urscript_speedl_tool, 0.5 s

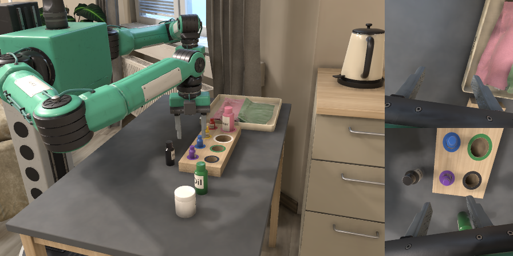R -18 430 923, 1 100 0, 100 -1 -1, 59. L -19 391 1402, 0 100 -1, 95 0 -31, 79. Base. Camera 1355, -1 41 91, 100 4 0

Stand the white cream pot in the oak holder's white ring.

speedl(in_tool([-0.185, -0.042, 0.001, 0.00, 0.00, -0.37]), a=5) # right
rq_move(86) # right
speedl(in_tool([-0.001, 0.000, 0.000, 0.00, 0.00, 0.00]), a=5) # left
rq_move(73) # left
set_base([0.000, 0.000, 0.000])
